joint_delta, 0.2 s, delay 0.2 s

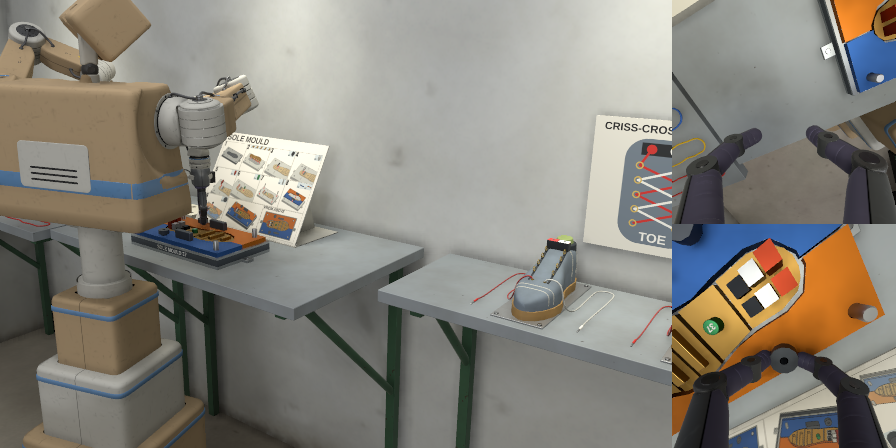R joints 99 -10 -111 70 -72 14 134, 398 -27 60, 0 -1 -100, 79 61 0, 22, tips 0 -19 146, 0 19 146. L joints 129 30 -125 119 -61 21 -134, 349 239 161, 0 0 -100, -63 -78 0, 45, tips 0 31 146, 0 -31 146. Torso joints 528. Base. Camera -1235 -1091 593, 89 36 -28, 37 -93 0

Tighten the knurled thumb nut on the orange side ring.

R500500501499500500500509t500495500i500505501 L500500500499500500499501t500500500i500499500 B500500500
